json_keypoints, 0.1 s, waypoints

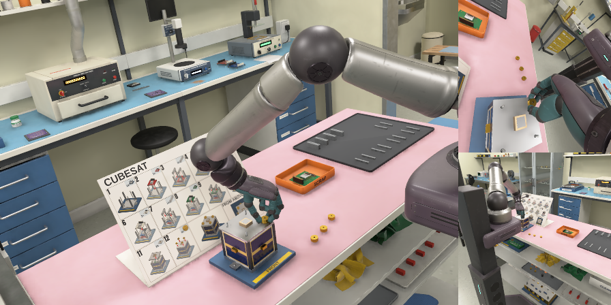R 467 238 988, 0 0 -100, -50 -87 0, 11, tips 14 34 124, 24 59 125, 6 60 125, -10 43 56, -22 42 51. Base. Camera -223 833 1585, 73 -55 -41, -64 -75 -14
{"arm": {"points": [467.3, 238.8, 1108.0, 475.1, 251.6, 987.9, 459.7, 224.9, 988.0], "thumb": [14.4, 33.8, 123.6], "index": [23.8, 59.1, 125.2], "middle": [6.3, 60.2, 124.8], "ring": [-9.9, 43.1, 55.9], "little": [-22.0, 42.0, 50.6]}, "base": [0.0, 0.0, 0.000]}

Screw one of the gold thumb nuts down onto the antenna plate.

{"arm": {"points": [467.5, 238.8, 1108.0, 472.2, 247.1, 987.9, 462.6, 229.1, 988.1], "thumb": [15.1, 35.4, 123.0], "index": [23.3, 58.3, 124.7], "middle": [6.3, 59.8, 124.4], "ring": [-10.1, 43.0, 55.8], "little": [-21.0, 40.3, 52.1]}, "base": [0.2, 0.2, 0.001]}
